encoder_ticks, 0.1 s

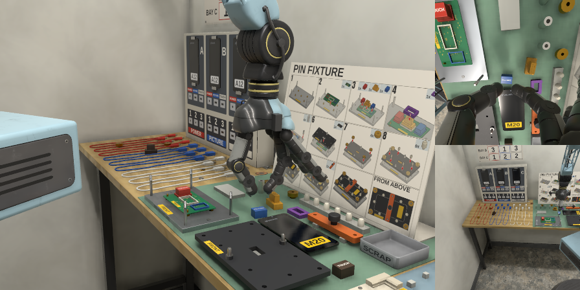R joints 2 38 -13 117 18 27 9, 615 -128 70, -1 0 -100, 79 -61 -1, 14, tips 0 -20 176, 30 125 157, 0 18 178, -30 123 158. Torso joints 515. Base. Camera -135 -482 350, 83 50 -23, 52 -85 0
2071,2480,1896,3385,2256,2356,2145,14,0,-20,176,30,125,157,0,18,178,-30,123,158,515,0,0,2048

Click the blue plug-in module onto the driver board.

2073,2488,1899,3383,2258,2349,2144,14,0,-20,176,30,124,157,0,17,178,-30,125,157,515,0,0,2048
